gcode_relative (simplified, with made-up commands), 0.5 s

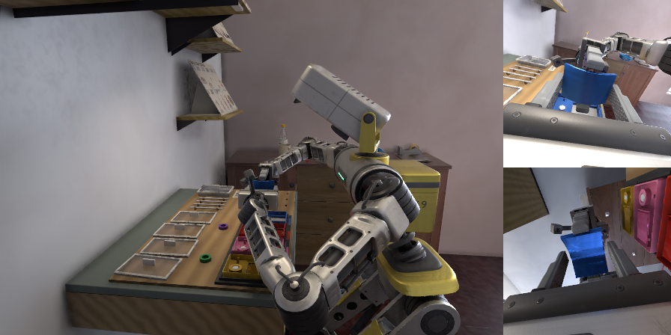R 340 -68 170, 7 100 0, 0 0 -100, 64. L 341 -67 168, -7 -100 0, -100 7 0, 73. Base. Camera 296 911 479, 8 -97 -24, -100 -8 -2

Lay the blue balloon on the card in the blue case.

T1 G91 G1 X0.0 Y0.0 Z0.0 A0.0 B0.0 C0.0 S52.3
